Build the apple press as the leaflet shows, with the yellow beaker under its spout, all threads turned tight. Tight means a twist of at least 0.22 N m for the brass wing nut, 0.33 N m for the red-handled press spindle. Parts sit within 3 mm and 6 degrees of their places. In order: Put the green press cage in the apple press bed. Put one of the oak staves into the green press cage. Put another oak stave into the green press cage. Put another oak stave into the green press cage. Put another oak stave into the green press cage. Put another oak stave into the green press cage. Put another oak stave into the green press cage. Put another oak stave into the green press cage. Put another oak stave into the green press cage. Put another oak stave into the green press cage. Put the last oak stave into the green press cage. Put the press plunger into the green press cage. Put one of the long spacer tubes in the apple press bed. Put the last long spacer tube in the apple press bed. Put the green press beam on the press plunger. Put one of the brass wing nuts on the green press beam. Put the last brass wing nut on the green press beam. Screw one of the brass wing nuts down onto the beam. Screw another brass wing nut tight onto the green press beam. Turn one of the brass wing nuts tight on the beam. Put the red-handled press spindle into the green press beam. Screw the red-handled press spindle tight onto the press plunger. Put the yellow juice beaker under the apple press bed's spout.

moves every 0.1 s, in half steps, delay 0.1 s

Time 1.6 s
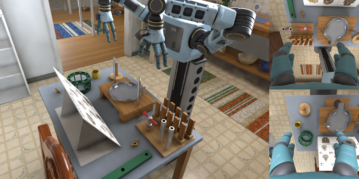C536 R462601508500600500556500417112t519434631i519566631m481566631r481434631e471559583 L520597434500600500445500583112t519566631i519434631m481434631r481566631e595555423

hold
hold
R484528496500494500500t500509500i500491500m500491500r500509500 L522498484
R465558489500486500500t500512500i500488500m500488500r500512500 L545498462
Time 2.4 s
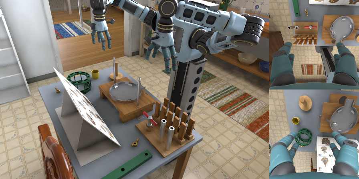C536 R453615505501600501564500423087t519449631i519552631m481552631r481448631e468564580 L529597425500600500444499583112t519566631i519434631m481434631r481566631e602560421

R411642472499468502500t500512500i500488500m500488500r500512500 L538498470
R411642472499468502500t500512500i500489500m500489500r500511500 L521498486e513504500
R413640472499468502500t500512500i500489500m500489500r500511500
R416634474498470504500t500505500i500489500m500489500r500511500
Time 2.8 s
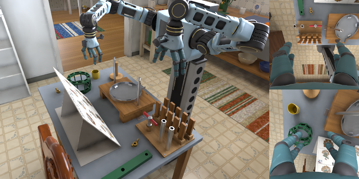C536 R440636500501600501576500435059t519464631i519539631m481539631r481461631e464574573 L535597420500600500445500583112t519566631i519434631m481434631r481566631e608564419

R430612479498476504500t500505500i500495500m500495500r500505500
R448584484498482504500t500502500i500495500m500495500r500505500
R469552490498488504500t500506499i500494499m500494499r500506499
Rt500501500i500499500m500499500r500501500
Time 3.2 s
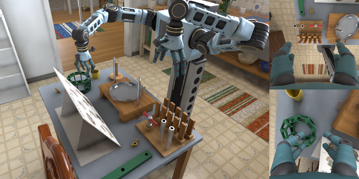C536 R429653496501600501584500445046t519469631i519532631m481532631r481468631e463584564 L535597420500600500445500583112t519566631i519434631m481434631r481566631e609564420

R496510500i500499500m500499500r500501500
hold
hold
hold
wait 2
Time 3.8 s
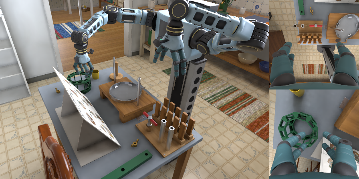C536 R428656496500600500585500447043t519470631i519530631m481530631r481470631e463586563 L535597420500600500444500583112t519566631i519434631m481434631r481566631e609564420

R503496504 L503498504
hold
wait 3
R502520501 L501498503
R502542501
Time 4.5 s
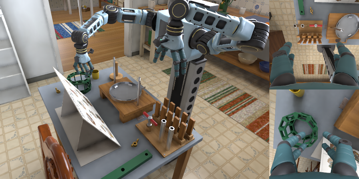C536 R428655496500600500585500447043t519470631i519530631m481530631r481470631e463586563 L536597420500600500444500583112t519566631i519434631m481434631r481566631e609564420

R502558501
R502560501
R502552501498500499500
R504542502
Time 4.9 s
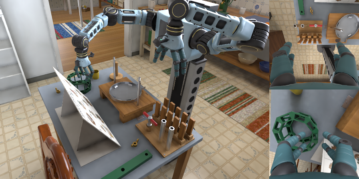C536 R428662495500600500585500447043t519470631i519530631m481530631r481470631e463590562 L535597420500600500444500583112t519566631i519434631m481434631r481566631e609564420

hold
R503514504
R501504503
hold
